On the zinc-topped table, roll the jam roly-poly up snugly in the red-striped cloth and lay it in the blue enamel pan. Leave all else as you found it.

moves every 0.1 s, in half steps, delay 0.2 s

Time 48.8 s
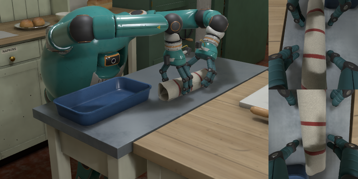C521 R535623572508599507567500426078t500452645i512547647m488547647e457565559 L555623590459583462432500574078t500548646i512453647m488453646e581582688

hold
Rt500509500i500492500m500492500 Lt500491500i500508500m500509500
Rt500513500i500489500m500488500 Lt500488500i500512500m500512500
Rt500512500i500489500 Lt500489500i500512500m500512500
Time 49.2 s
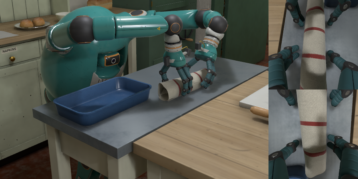C521 R535623572508599507567500426078t500452645i512547647m488546647e457566559 L555624591459583462432500574077t500548646i512454647m488453646e581582688

Rt500510500i500488500m500489500 Lt500489500i500511500m500511500
R500500500t500503500i500497500m500497500 Lt500496499i500502500m500503500
Rt500507499i500494499m500495499 Lt500492498i500505499m500505499
Rt500510498i500492498m500492498 Lt500489498i500508499m500507499
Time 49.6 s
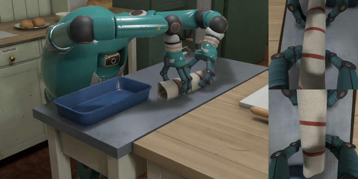C521 R535623572508599507567500426058t500462646i512538647m488537647e457566559 L555624591459583462432500574058t500539646i512463647m488464647e581582688

hold
Li500508499
Rm500492499
hold
hold
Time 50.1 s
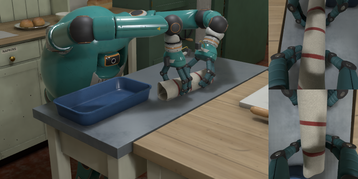C521 R535623572508599507567500426058t500463645i512538647m488537647e457566559 L555624591459583462432500574058t500538645i512463647m488464647e581582688

R500488500 L500486498
R500472500e501482506 L500472498
R500448500e502472510 L500448500
R498430502498498500500e500468512 L498430500e493462495
R494424497e498468512 L494422497
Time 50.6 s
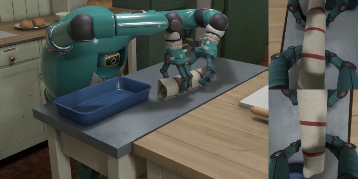C521 R535619572508599507567500426058t500463645i512538647m488537647e457564560 L555620590459583462432500574058t500538646i512463647m488464647e581581688

R487428492500498500500e491470509 L485428492502498500500
R465448477e471482494 L465450479
R443468461500496500500e446490480 L441468463500498500500
R423488446e425496473 L421488450
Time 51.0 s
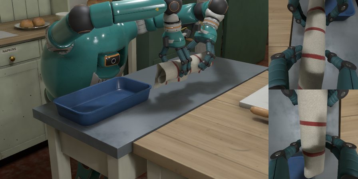C521 R533604571508599507568500426058t500463645i512538647m488538647e456557562 L553605589459583462432500573058t500538646i512463647m488464647e579573686

R414498441498496500500 L410498442500496500500
R410502438498496500500 L408504440
R410500438500496500500 L406502441500496500500
R410500438500496500500 L406502441
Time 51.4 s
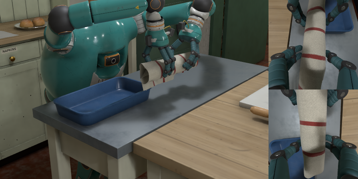C521 R515602559508599507569500428058t500463645i512538647m488537647e441557557 L535603578460583461430500572058t500538646i512463647m488464647e573570675

R408502438500496502500e418510492 L406502441500498502500
R410502438500496502500e421506498 L406504441500498502500
R412502438500496500500e423508503 L408504442498496500500
R414502441 L411502444
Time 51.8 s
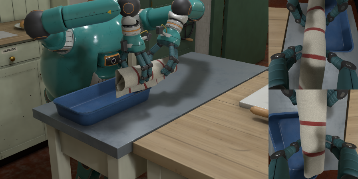C521 R495603546507599507571500430058t500463645i512538647m488537647e422560553 L514603565461583461429499570058t500538646i512463647m488464647e562568660

R421500446500498500500 L417502449500498500500
R441500459 L437502460500498500500
R464500472498498500500 L459500476
R484498487 L481498489
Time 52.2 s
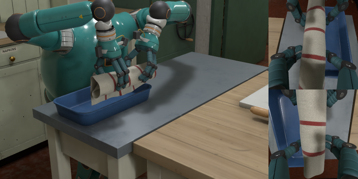C521 R477603534507599508573500431058t500462645i512538647m488537647e407562554 L496604553462583460427500568058t500538646i512463647m488464647e547567647

hold
hold
hold
hold
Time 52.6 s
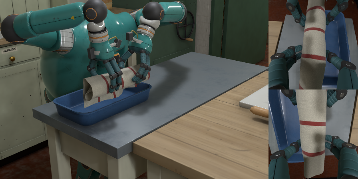C521 R473604531507599507573500432058t500462645i512538646m488537647e403563555 L492604551462583459427500568058t500538646i512463647m488463647e542567644

hold
hold
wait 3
R496510501 L496510499
R491522503 L492524501e500504498
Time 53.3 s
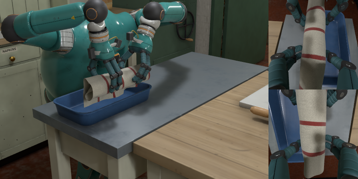C521 R473604531507599507573500432058t500462645i512538646m488537647e403563555 L492604551462583459427500568058t500538646i512463647m488463647e542567644

R482530509 L482532509
R477534519500502500500 L477534519
R474536522 L474538522
R477538521 L476538523
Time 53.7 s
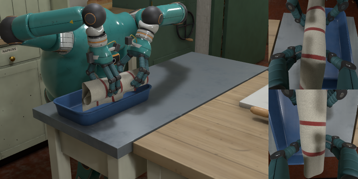C521 R471608532507599507573500432058t500462645i512538646m488537647e400564555 L490609552462583459427500568058t500538646i512463647m488463647e543568644

R481538517 L481536519
R483534516502500500500 L483536516
R484528514 L486530514
R486520514 L486520514
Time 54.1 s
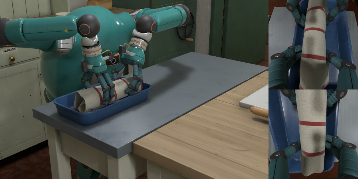C521 R466617536507600507573500431058t500462645i512538646m488537647e393566557 L485617556462583459427500568058t500538646i512463647m488463647e546571645

R488512512 L488512512
R491508509 L491508509
hold
hold
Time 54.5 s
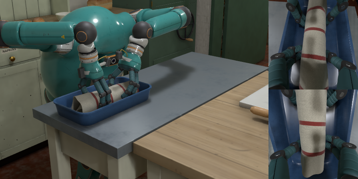C521 R463622539507599507573500431058t500462645i512538646m488537647e389568558 L482622559462583459427500568058t500538646i512463647m488463647e547572646

L500504500
R500500500
L500498500
hold
L500500500
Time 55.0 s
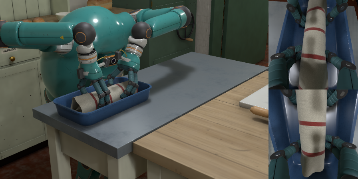C521 R463622540507599508573500431058t500462645i512538646m488537647e389568558 L482623560462583459427500568058t500538646i512463647m488463647e547572646

hold
L500498500
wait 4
Rt500508499i500494499m500494499 L500500500t500492499i500506499m500506499
Rt500501500i500499500m500500499 Lt500499500i500500499m500499500
Rt500494500i500505500m500506500 Lt500506500i500494500m500494500
Rt500492500i500507500m500508500 Lt500508500i500492500m500492500
Rt500491500i500508500 Lt500509500m500492500
